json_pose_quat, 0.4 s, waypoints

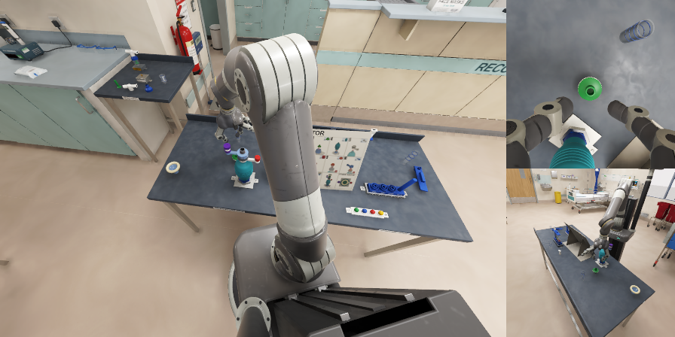R 625 116 176, 14 0 -99, 33 -94 5, 40, tips 0 -33 176, 30 124 157, 0 31 178, -30 122 159. Base. Camera 10 141 781, 55 -12 -82, -21 -98 0
{"arm": {"position": [0.625, 0.116, 0.176], "rotation": [0.014, 0.983, 0.168, 0.070], "gripper": 0.040, "thumb": [0.000, -0.033, 0.176], "index": [0.030, 0.124, 0.157], "middle": [0.000, 0.031, 0.178], "ring": [-0.030, 0.122, 0.159]}, "base": [0.000, 0.000, 0.000]}

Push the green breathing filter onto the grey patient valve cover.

{"arm": {"position": [0.612, 0.103, 0.093], "rotation": [0.003, 0.962, 0.259, 0.093], "thumb": [0.000, -0.032, 0.176], "index": [0.030, 0.124, 0.158], "ring": [-0.030, 0.125, 0.156]}}
